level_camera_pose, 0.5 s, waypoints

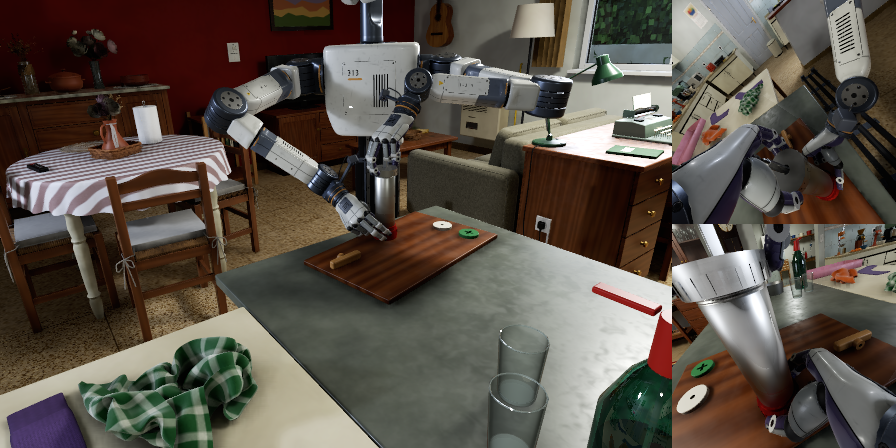R 109 484 1147, 74 67 5, 7 0 -100, 57, tips 15 11 124, 24 82 125, 6 82 126, -10 43 56, -22 41 51. L 115 311 1149, 0 100 0, 77 0 64, 57, tips 15 -10 125, 24 -83 126, 6 -83 125, -10 -40 62, -21 -39 56. Base. Camera 519, -1 37 93, 100 4 0
R527621537574567505507500400057t500500500i500500500m500500500r500500500l500500500 L529578537500600500577500564057t500500500i500500500m500500500r500500500l500500500 B500500500

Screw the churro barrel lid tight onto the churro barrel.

R527621537574567505507500400042t504544487i498477496m500478495l501500501 L529578537501600500598499481043t501473496i499514498m500515497r500500496l500499497
